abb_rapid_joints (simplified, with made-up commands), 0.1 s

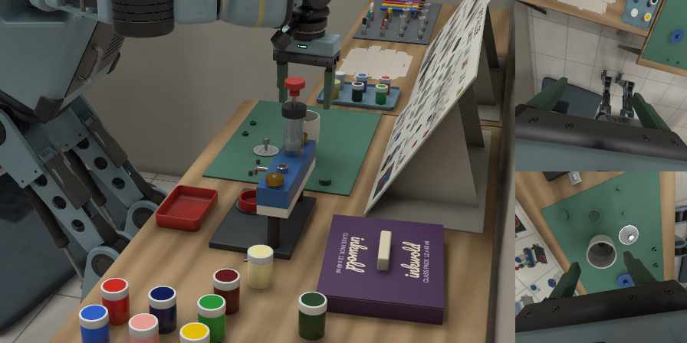R joints 123 40 -96 93 -86 87 149, 551 -220 124, 0 1 -100, -99 12 0, 74. L joints 153 54 -84 119 126 -108 73, 353 238 357, 0 0 -100, 0 -100 0, 110. Torso joints 392. Camera 849 -1649 703, -23 86 -45, 96 26 1
T_ROB_R: MoveAbsJ [123.1,40.4,-95.7,92.8,-86.1,87.1,148.8], v10, fine, tool0;
T_ROB_R: g_MoveTo 74.0;
T_ROB_L: MoveAbsJ [153.1,54.0,-83.9,119.5,126.5,-108.2,72.6], v10, fine, tool0;
T_ROB_L: g_MoveTo 110.0;
Set_torso [391.9];

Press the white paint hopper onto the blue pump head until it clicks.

T_ROB_R: MoveAbsJ [122.0,40.6,-96.1,92.9,-87.0,86.1,148.8], v50, fine, tool0;
